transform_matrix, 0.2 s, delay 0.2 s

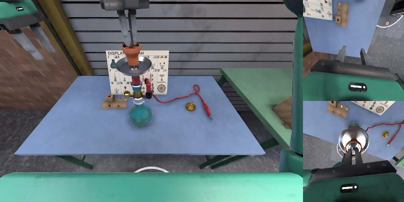R 479 67 434, 0 1 -100, 50 -86 -1, 11. L 479 360 400, 0 -1 -100, -100 1 0, 46. Base. Head 0 48. Camera 133 2 542, 67 0 -75, 0 -100 0
right matrix: 0.864 0.504 -0.004 0.479 0.504 -0.864 0.007 0.067 0.000 -0.008 -1.000 0.434; gripper: 0.011
left matrix: -0.008 -1.000 0.001 0.479 -1.000 0.008 -0.013 0.360 0.013 -0.001 -1.000 0.400; gripper: 0.046
base: 0.000 0.000 0.000
head: 0.000 0.838

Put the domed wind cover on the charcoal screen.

right matrix: 0.864 0.504 -0.005 0.479 0.504 -0.864 0.005 0.066 -0.001 -0.007 -1.000 0.433; gripper: 0.022
left matrix: -0.008 -1.000 0.000 0.479 -1.000 0.008 -0.011 0.360 0.011 0.000 -1.000 0.400
